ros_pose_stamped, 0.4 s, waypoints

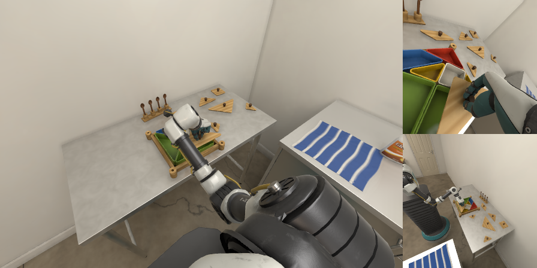R 468 -385 960, -5 2 -100, 41 -91 -4, 6, tips 15 35 124, 24 51 124, 6 60 125, -10 43 56, -22 42 51. Base. Head -40 46. Camera 55 -56 1530, 53 -44 -72, -64 -77 0
pose: {position: {x: 0.4683, y: -0.3848, z: 0.9603}, orientation: {x: -0.977, y: -0.212, z: 0.024, w: 0.014}}
gripper: {position: 0.0063}
thumb: {thumb_x: 0.0150, thumb_y: 0.0346, thumb_z: 0.1241}
index: {index_x: 0.0237, index_y: 0.0514, index_z: 0.1243}
middle: {middle_x: 0.0061, middle_y: 0.0603, middle_z: 0.1251}
ring: {ring_x: -0.0100, ring_y: 0.0429, ring_z: 0.0559}
little: {little_x: -0.0221, little_y: 0.0422, little_z: 0.0510}
base: {forward: 0.0000, left: 0.0000, turn_left: 0.000}
head: {pan: -0.698, tilt: 0.803}

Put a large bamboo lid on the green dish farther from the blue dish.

pose: {position: {x: 0.4750, y: -0.3435, z: 0.9527}, orientation: {x: -0.977, y: -0.212, z: 0.028, w: 0.019}}
gripper: {position: 0.0000}
thumb: {thumb_x: 0.0142, thumb_y: 0.0472, thumb_z: 0.1201}
index: {index_x: 0.0224, index_y: 0.0489, index_z: 0.1232}
middle: {middle_x: 0.0061, middle_y: 0.0520, middle_z: 0.1218}
ring: {ring_x: -0.0100, ring_y: 0.0431, ring_z: 0.0557}
little: {little_x: -0.0217, little_y: 0.0423, little_z: 0.0511}
base: {forward: 0.0000, left: -0.0001, turn_left: 0.000}
